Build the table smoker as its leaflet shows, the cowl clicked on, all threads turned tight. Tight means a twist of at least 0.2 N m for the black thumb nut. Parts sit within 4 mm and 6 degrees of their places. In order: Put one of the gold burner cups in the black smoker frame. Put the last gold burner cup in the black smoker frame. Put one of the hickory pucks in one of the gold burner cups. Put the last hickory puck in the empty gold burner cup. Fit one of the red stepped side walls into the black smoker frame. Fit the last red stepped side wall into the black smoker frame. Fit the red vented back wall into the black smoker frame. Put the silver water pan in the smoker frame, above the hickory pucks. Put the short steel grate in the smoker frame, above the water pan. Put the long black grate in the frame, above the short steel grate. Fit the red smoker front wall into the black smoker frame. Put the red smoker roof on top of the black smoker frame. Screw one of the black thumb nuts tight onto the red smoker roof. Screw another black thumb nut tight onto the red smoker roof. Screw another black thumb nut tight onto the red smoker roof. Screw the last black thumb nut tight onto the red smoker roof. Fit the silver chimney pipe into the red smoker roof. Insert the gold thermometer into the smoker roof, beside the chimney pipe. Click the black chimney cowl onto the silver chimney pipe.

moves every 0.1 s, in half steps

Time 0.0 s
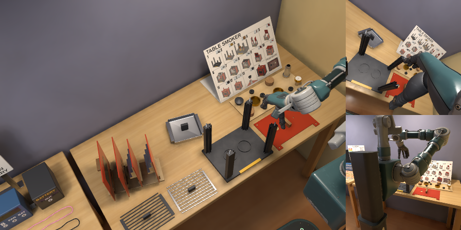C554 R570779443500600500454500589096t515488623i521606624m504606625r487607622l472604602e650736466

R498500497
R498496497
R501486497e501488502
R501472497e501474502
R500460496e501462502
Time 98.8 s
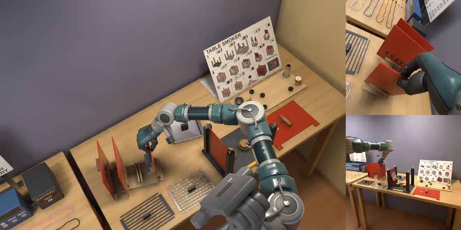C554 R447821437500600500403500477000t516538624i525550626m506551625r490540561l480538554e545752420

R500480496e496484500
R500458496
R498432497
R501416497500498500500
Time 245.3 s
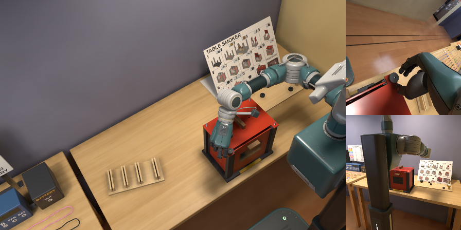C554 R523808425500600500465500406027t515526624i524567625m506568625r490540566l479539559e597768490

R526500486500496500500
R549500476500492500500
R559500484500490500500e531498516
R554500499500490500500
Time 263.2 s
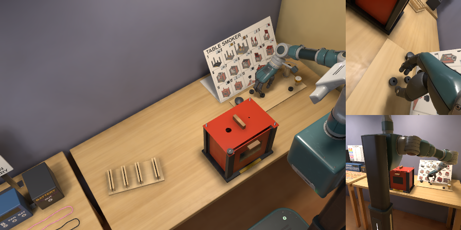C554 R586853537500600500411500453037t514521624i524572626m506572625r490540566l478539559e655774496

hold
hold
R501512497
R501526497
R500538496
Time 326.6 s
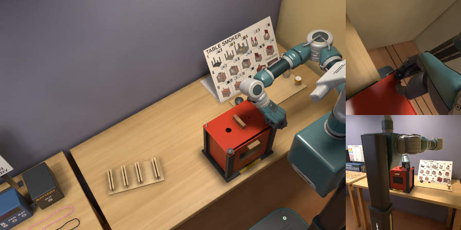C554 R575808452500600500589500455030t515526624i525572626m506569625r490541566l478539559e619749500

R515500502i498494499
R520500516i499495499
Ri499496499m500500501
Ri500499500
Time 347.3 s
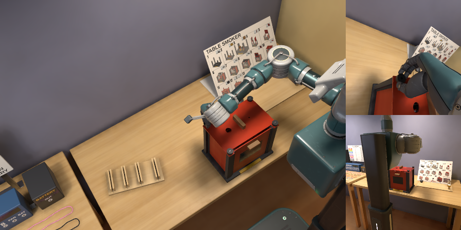C554 R508807458500600500487500599016t515532624i523564625m505562625r490543556l479538554e579747480

R501508497
R502504499
R502502499
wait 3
R501498497t502523491i498486495m500490496l500500501
Rt501508498i499495499m500497499l500500501
R501496494t500499500i500501500m500501500l501500500
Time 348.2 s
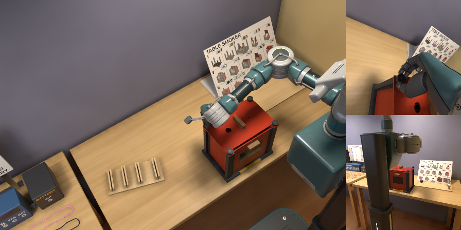C554 R508807458500600500487500599016t515532624i523564625m505562625r490543556l479538554e578747480

R503496493t500499500i500501500m500501500l501500500e503512501
R510498489t500499500i500502500m500501500e505514504
R517500487t500498500i500501500m500501500e506504506
R525500491500496500500t500497500i500501499m500502499e516498514
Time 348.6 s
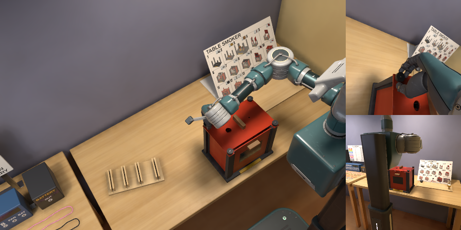C554 R510807457500600500487500599023t515530624i524570626m505565625r490543556l479538554e579749480

R528498503500492500500i499498499
R520498516500490500500
R502500525500488500500i499496499
R467500516500488500500t500498500r500498503l500500502e499520498
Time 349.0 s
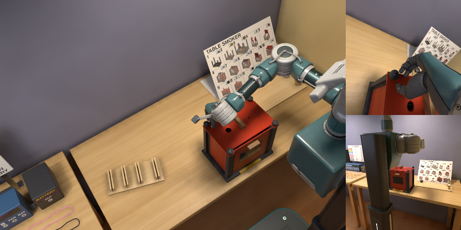C554 R513807460500600500480500598025t515528624i523569625m505566624r490543556l479538554e584748484

R443500500500490500500i501499500m501501500r500499503l500500503e474530478
R442500475500490500500m501501501r500498506e464518469
R457498466501490502500
R495500470501490502500t504504500r500499504l500500501
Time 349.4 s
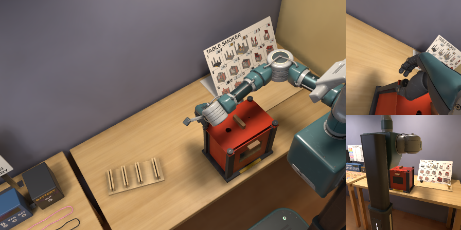C554 R503807457500600499472501596028t514525624i524568625m506568625r490541562l479538557e578752479

R536500482500490500500t501501500r500499503l500500501
R560498505500490500500r500500502l500501502
R564500523500490500500r500500502
R541500531500490500500m499493498
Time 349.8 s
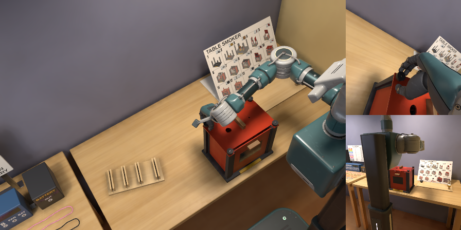C554 R511807458500600500465500594030t515526624i525572626m507569626r490541565l478539559e585752485

R508500528500490500500m500498499e526490519
R466500510500490500500
R442500487502490499500m500501500r500500501e469510477
R445500466502490499500l500500501e462530470
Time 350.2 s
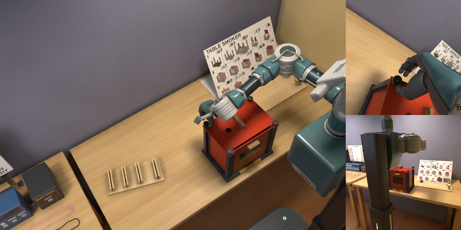C554 R509807461500600500459500591028t513525624i524568625m506567625r490541565l479539559e585751485

R464498459500490500500
R502500470500490500500t503504500
R537498488501490502500t501501500
R557500516499490503500
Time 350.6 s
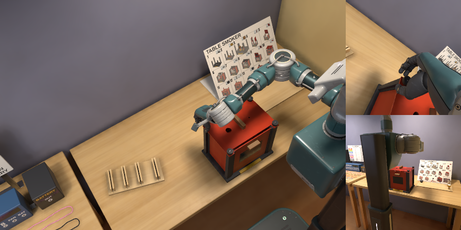C554 R506807455500600500452500588028t515526624i524568625m507571626r490541566l478539560e584754483

R557502535500490500500
R534500538499490498500m499493498
R501500528499490498500m500498500
R463498502500490500500
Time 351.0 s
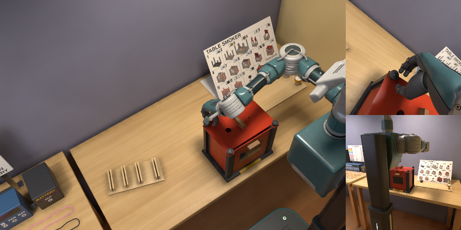C554 R512807462500600500445500584027t515526624i524568625m506567625r490541566l478539560e593754490

R444500476500490500500e461494475
R452500457500490500500
R473500453501490502500
R508502471500490500500t502504500
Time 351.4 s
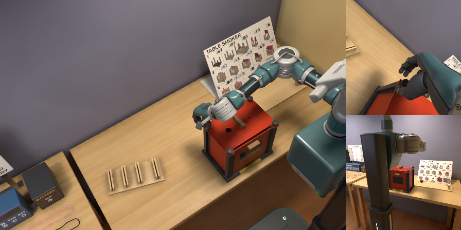C554 R503807455500600500439500579028t515525624i524568625m506568625r490541566l478539560e585754485

R539500494500490500500t500501500
R554498525500490500500
R550500544500490500500
R525500543500490500500m499493498
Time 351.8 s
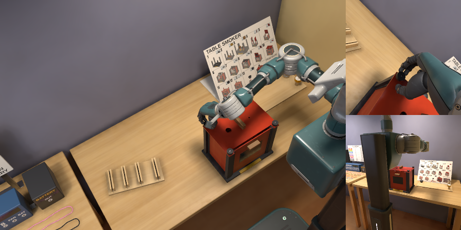C554 R511807459500600500433500574030t515526624i525572626m507569626r490541566l478539560e594754491

R497500528500490500500m499498499e518496510
R465500496500490500500e482496490
R448500467500490500500m500501500e460496478
R460500448500490500500
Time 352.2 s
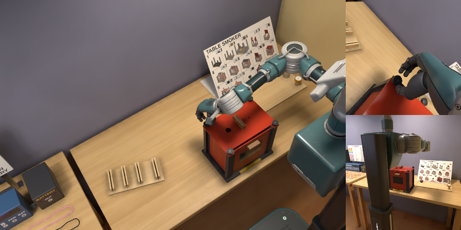C554 R507808460500600500428500569030t511522624i524568625m506567625r490541566l478539560e593753490

R481500448500490500500
R513500473500490500500t503504500
R539500501500490500500t501501500
R547500537501490502500
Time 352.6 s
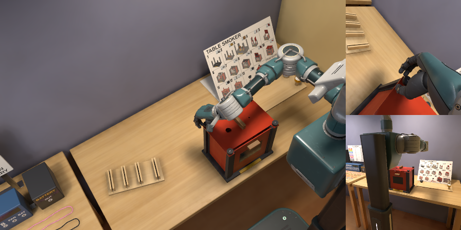C554 R507807454500600500423500564028t515526624i524568625m507570626r490541566l478539560e592753489

R540500552500490500500
R517500546500490500500m499494499
R488500526500490500500
R465500489500490500500e476494489
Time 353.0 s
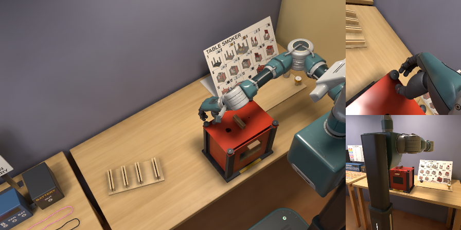C554 R511808463500600500418500558027t515526624i524568625m506568625r490541566l478539560e601754494

R456500457502490499500
R468500442502490499500
R489500445500490500500m500501500
R518500477500490500500
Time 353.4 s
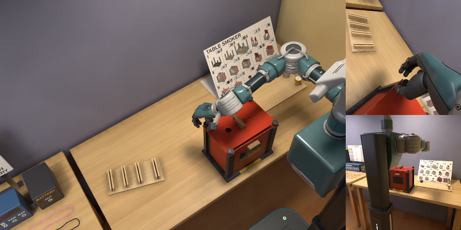C554 R505808454501600500414500551028t515525624i524568625m506567625r490541566l478539560e593753490

R539500509500490500500
R538500542498490501500
R528500558500490500500m500497499e558494527
R507500548500490500500m500493498e533494515
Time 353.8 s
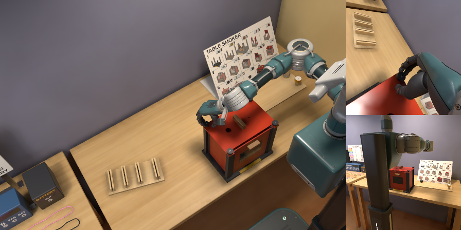C554 R510808460500600500410500544030t515526624i525571626m506570625r490541566l478539560e602753495

R488500529500490500500m500497500e507494503
R482500509m500499500e497496499
Rm500501500e497498499
Rm500501500
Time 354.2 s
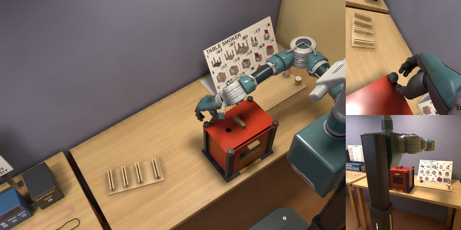C554 R509808464500600500409500540027t515526624i524568625m506567625r490541566l478539560e603752495

hold
R498498494
R485500472502496499500
R474500448502492499500
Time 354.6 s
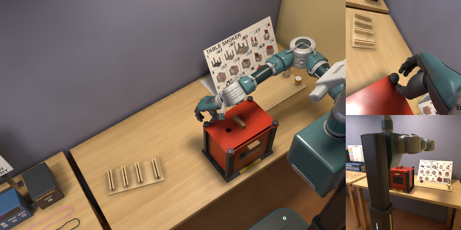C554 R508808462500600500408500540027t515526624i524568625m506568625r490541566l478539560e602752494

R482500438500488500500
R501500445500488500500
R522500479500490500500t502503500
R535500514500490500500
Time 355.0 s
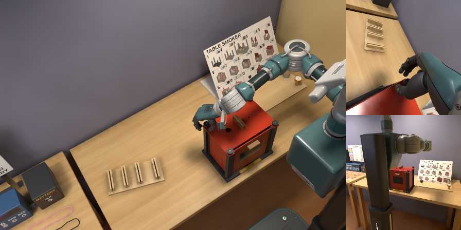C554 R507808453500600500405500532027t515525624i524568625m506568625r490541566l478539560e598753493

R530500547500490500500
R516502563500490500500
R497502552500490500500m499493498e525494510
R481500522500490500500
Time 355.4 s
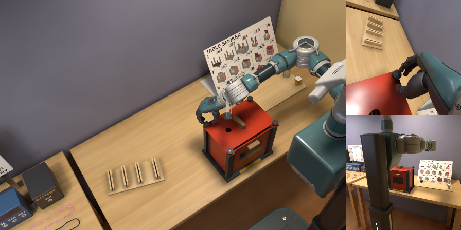C554 R510808463500600500403500525028t515526624i524569625m506568625r490541566l478539560e607752496

R471498476500490500500m500499500
R474500443500490500500m500501501
R491500434500490500500
R511500446500490500500
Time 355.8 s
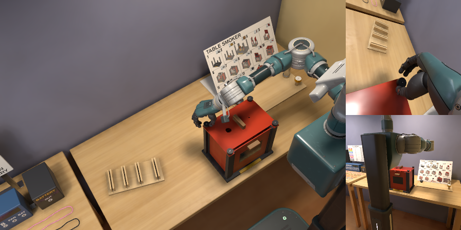C554 R506808456500600500402500517029t514524625i524568625m506568626r490541566l478539560e601752494

R525500484500490500500
R529500524500490500500e538496516
R520500554500490500500e541490516
R503502564500490500500m499496499
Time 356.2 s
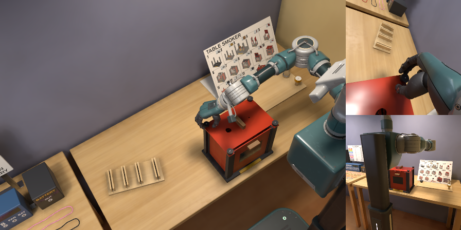C554 R510808457500600500400500509030t515526625i524568625m507574627r490541566l478539560e606751496

R487502546500492500500m499493498
R476500518500492500500
R475498471500490500500m500500499
R483498440502488499500m500501500
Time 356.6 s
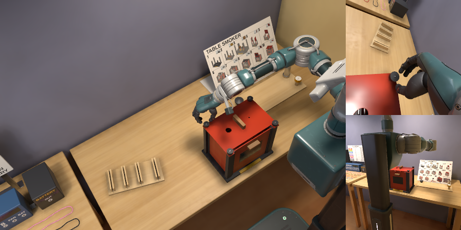C554 R507808462500600499400500503026t515526624i524568625m506567625r490541566l478539560e605752496

R503500434503490501500
R519500448501490502500
R529500489500490500500
R525500529500490500500e535492514
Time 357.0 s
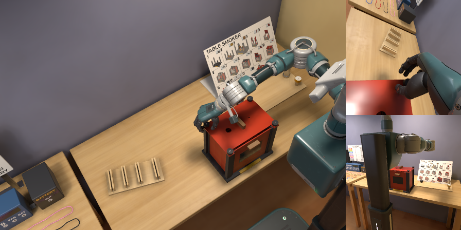C554 R509808453500600501400500495027t515526625i524568625m506568625r490541566l478539560e605752496

R508500554500490500500
R491500565500490500500m500496499
R477500546499490498500
R473500513500492500500
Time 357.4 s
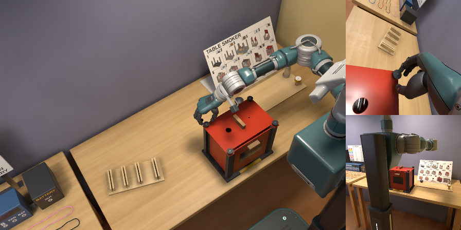C554 R508808464500600500401500487028t515526625i524569625m507568625r490541566l478539560e608751497

R481500467500490500500
R496500438500490500500
R515500438502490499500
R527500452500490500500e507494503
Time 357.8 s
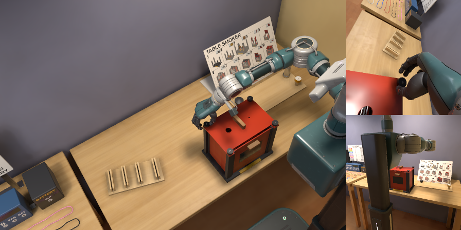C554 R507808455500600500402500480029t514524625i524568625m507567625r490541566l478539560e605752496

R526500493500490500500
R518500531500490500500
R498500556500490500500
R480500562500490500500
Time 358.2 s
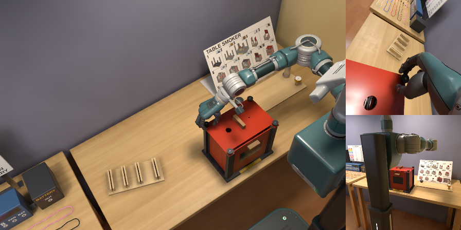C554 R510808458500600500404500472030t515526625i524568625m508573626r490541566l478539560e608751497

R471502540500490500500m498494499
R471502507500490500500m499498500
R485500462500490500500
R505498437502490499500m500501500
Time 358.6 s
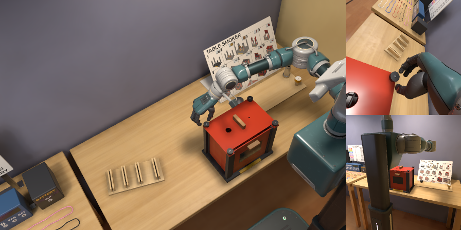C554 R506808461500600499406500465027t515526625i524568625m506567625r490541566l478539560e605753496

R526498441503490501500e504490502
R535500459500490500500
R528500499500490500500
R513500535500490500500
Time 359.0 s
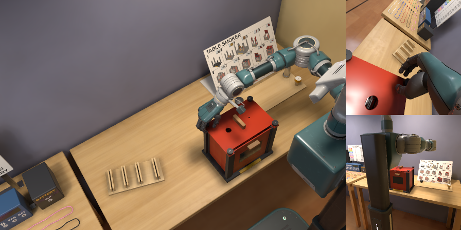C554 R511808454500600500409500458027t515526625i524568625m506568625r490541566l478539560e607752497

R487500554500490500500
R467502556500490500500m500496499
R461502532500490500500m500493498
R469502500502490499500
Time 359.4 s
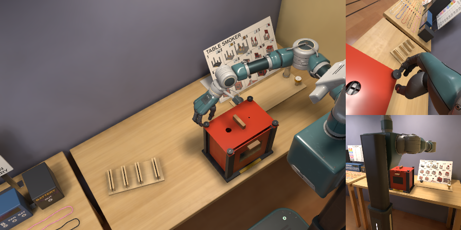C554 R506808463500600500413500452028t515526625i524569625m506568625r490541566l478539560e605755496

R494500461502490499500m500499500
R517498442500490500500m500501501e497494499
R536498449500490500500
R542500466500490500500
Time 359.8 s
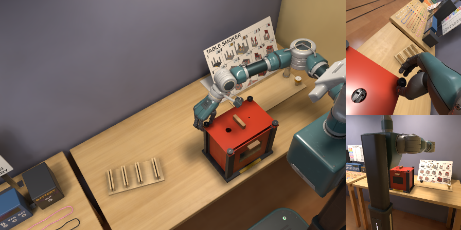C554 R509808455500600500416500445029t514524625i524568625m507568626r490541566l478539560e604754495

R528500503500490500500
R504500536500490500500
R475500549500490500500
R455502548500490500500m499496499
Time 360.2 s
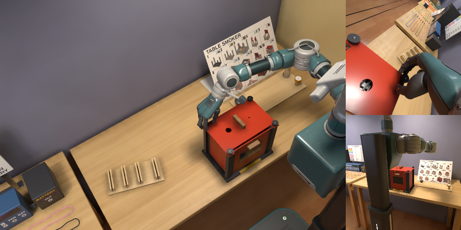C554 R510808459500600500421500439030t515526625i524568625m507574627r490541566l478539560e606757496

R457502525500490500500m499493498
R468500499502492499500m499498499
R483498485
Rm500501500
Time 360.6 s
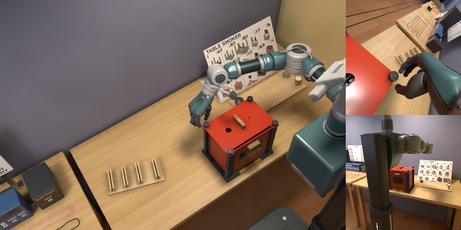C554 R504808462500600500425500434027t515526624i524568625m506567625r490541566l478539560e600758493

hold
hold
hold
hold
R500500496500498500500
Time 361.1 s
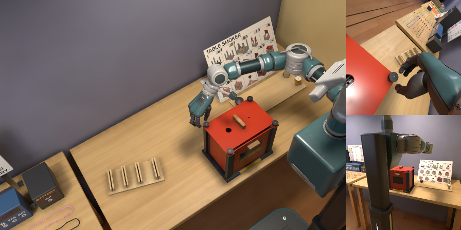C554 R503808462500600500424500434027t515526625i524568625m506568625r490541566l478539560e599758493

R497500495
Re496498498
hold
hold
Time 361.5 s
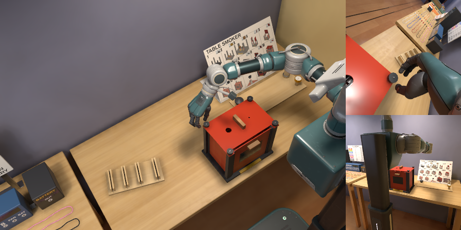C554 R503808461500600500425500434027t515526625i524568625m506568625r490541566l478539560e599757493

hold
R519500474500496500500
R537500453500492500500
R550500456500490500500e530496514
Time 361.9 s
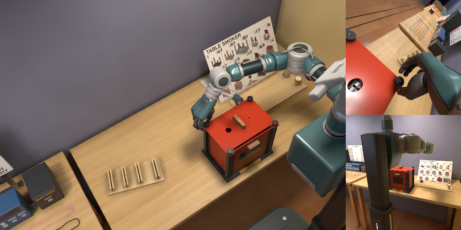C554 R508808456500600500427500431031t512522625i524568625m506568625r490541566l478539560e601758494

R549500473500490500500
R526500507500490500500
R495500534500490500500
R466500543
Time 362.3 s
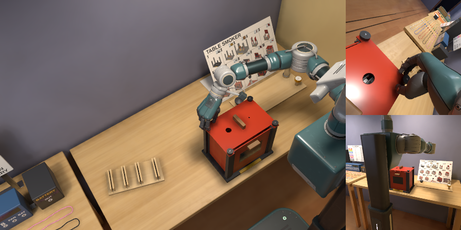C554 R511808458499600500433499426030t515526625i524568625m507573626r490541566l478539560e605758495

R452500540
R473502510m499494499
R503500482
R514498474500500500500i499497500m500499500
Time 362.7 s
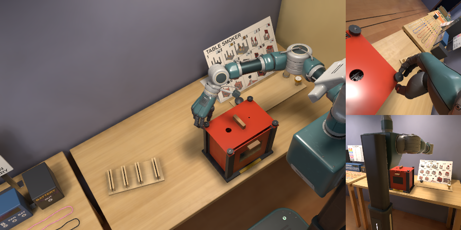C554 R507809460500600500433500426027t515526624i524568625m506567625r490541566l478539560e601759493

hold
hold
Ri500501500
hold
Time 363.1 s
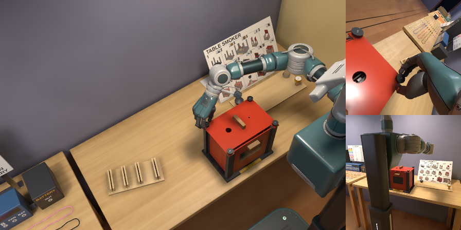C554 R508808459500600500433500426026t515526625i523568625m506567625r490541566l478539560e602759494

R500500496
hold
hold
R500500496
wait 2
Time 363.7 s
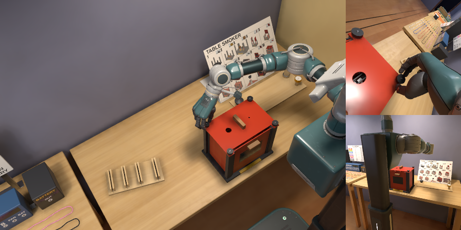C554 R508808459500600500433500426027t515526625i523568625m506567625r490541566l478539560e601759494

hold
Rt500505500i500495500m500495500
hold
Rt500505500i500495500m500495500
Rt500501500i500499500
Rt501516495i499493498m500493497r500500499l501500499
Rt503530488i498486495m499486494r500500497l501500497
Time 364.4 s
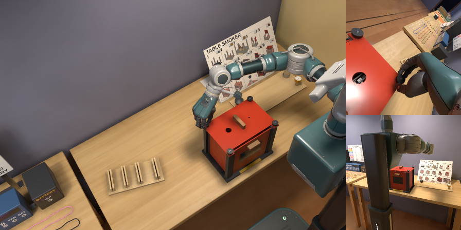C554 R508808459500600500433500426019t515529625i524564625m506563626r490541566l478539560e601759494

Rt505538482i497481493m499482491
Rt505536483m499483491r500500497l501500497
R500498496500508500500t505536483i497480492m499483491r500500497l501500497e504492502
R500498496500522500500t505535484i498481493m499483492e511484507
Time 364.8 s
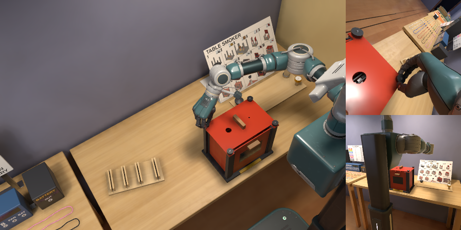C554 R508809459500600499431500427015t514532624i523563625m505561625r490540562l479539556e602758494

R500498496500534500500t505533485i498482493m500485493r500500497l500500498
R501500497500538500500t505531486i498483494r500500497l500500498
R501500497502538499500t505529488i497485495m501487494l500500498
R501500497502538499500t506527489i497486495m500487494r500501497l500501498
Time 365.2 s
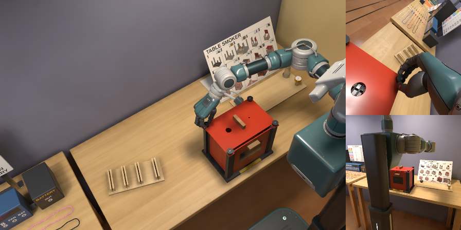C554 R508808459500600500415500447015t513532624i525563625m506562625r490540559l479539553e605754496

R501500497500538500500t506526490i497487495m499487494
R501500497500538500500t506524491i497488496m499488495
R501500497500538500500t507524491r499501499l500501499
R501500497500540500500e497480499
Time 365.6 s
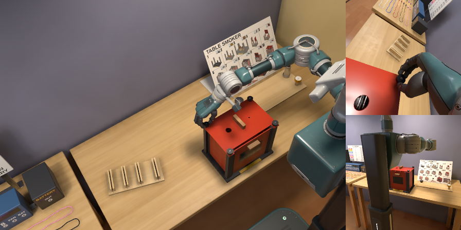C554 R508808459500600500404500472016t513532624i524563625m506562625r490541557l479540552e606751496

R501500497500540500500r500501499l500501499
R501500497502538499500
R501500497501538497500
R501500497499540498500t509525491i498487496m499486494r500501499
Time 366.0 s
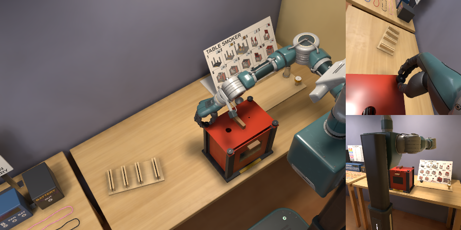C554 R508808459500600500400500498016t511532624i524563625m506563625r490542556l478541551e605748496

R501500497500534500500
R501500497500524500500t512525491e491496496
R501500497500518500500
R501500497502514499500
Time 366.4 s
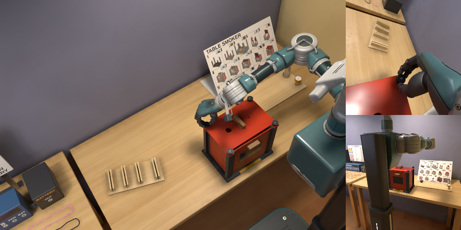C554 R508808459500600500402500517016t511532624i525562625m506563625r490543556l478541551e604748495

R501500497502514499500t513524491m500487494
R501500497500514500500
R501500497500514500500t513523492m500488495
R501500497500514500500i496488496
